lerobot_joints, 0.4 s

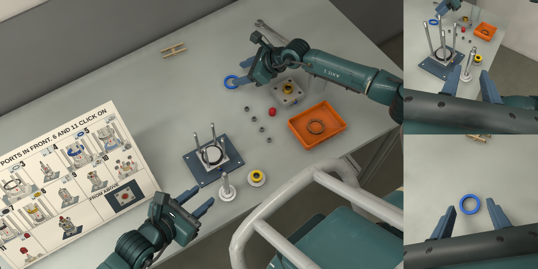R joints 73 42 -80 69 -86 40 -21, 675 -210 51, 56 47 -69, 64 -77 0, 57. L joints 100 70 -113 139 -96 17 -3, 361 78 144, 31 -82 -47, -94 -35 0, 35. Torso joints 337. Base. Camera 43 138 1019, 46 -14 -88, -47 -88 -11
{"right_j1.pos": 73.4, "right_j2.pos": 42.3, "right_j3.pos": -79.7, "right_j4.pos": 69.5, "right_j5.pos": -85.9, "right_j6.pos": 40.0, "right_j7.pos": -21.1, "right_grip.pos": 52, "left_j1.pos": 99.7, "left_j2.pos": 70.4, "left_j3.pos": -112.7, "left_j4.pos": 138.9, "left_j5.pos": -96.1, "left_j6.pos": 16.9, "left_j7.pos": -2.5, "left_grip.pos": 32, "t1.pos": 336.5, "forward.pos": 0.0, "left.pos": 0.0, "turn_left.pos": 0.0}

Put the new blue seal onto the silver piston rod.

{"right_j1.pos": 71.0, "right_j2.pos": 35.7, "right_j3.pos": -79.9, "right_j4.pos": 61.8, "right_j5.pos": -86.2, "right_j6.pos": 37.2, "right_j7.pos": -23.9, "right_grip.pos": 58, "left_j1.pos": 99.7, "left_j2.pos": 70.4, "left_j3.pos": -112.7, "left_j4.pos": 138.9, "left_j5.pos": -96.3, "left_j6.pos": 17.0, "left_j7.pos": -2.4, "left_grip.pos": 32, "t1.pos": 336.6, "forward.pos": 0.0, "left.pos": 0.0, "turn_left.pos": 0.0}
